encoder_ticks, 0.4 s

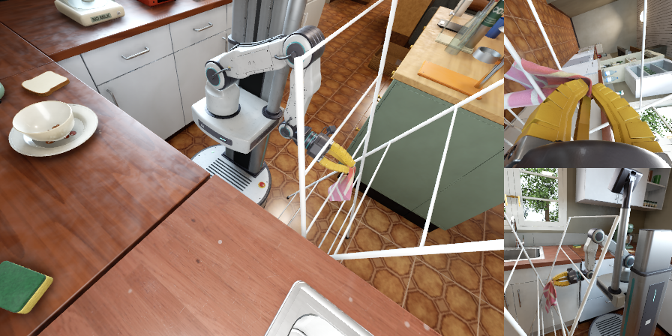R joints -89 50 131 -86 90, 64 559 897, 1 100 -8, 0 8 100, 3. Torso joints 394. Camera 658 516 1458, -53 -29 -80, -59 80 11
1030,2615,3533,1070,3070,3,394

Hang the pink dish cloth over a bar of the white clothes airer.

1029,2636,3587,1075,3068,3,394
